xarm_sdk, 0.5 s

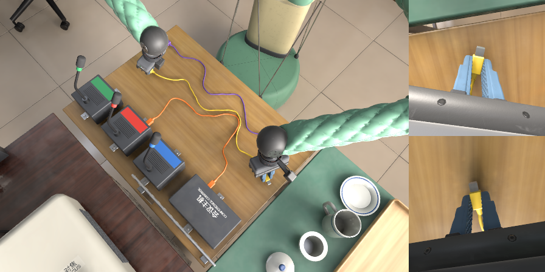R 629 -293 21, -3 -26 -97, -99 10 0, 15. L 813 259 29, 17 20 -97, 76 -66 0, 15. Camera 1124 164 1017, -33 -14 -93, -45 89 2
right.set_servo_cartesian([629.2, -292.6, 20.8, 179.8, -15.2, -95.8])
right.set_gripper_position(115)
left.set_servo_cartesian([812.7, 259.1, 29.2, -179.7, -15.1, 49.0])
left.set_gripper_position(115)

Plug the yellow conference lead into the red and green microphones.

right.set_servo_cartesian([654.7, -300.4, 43.9, 180.1, -15.3, -75.6])
right.set_gripper_position(0)
left.set_servo_cartesian([807.7, 169.2, 83.4, -179.6, -14.7, 30.9])
left.set_gripper_position(0)
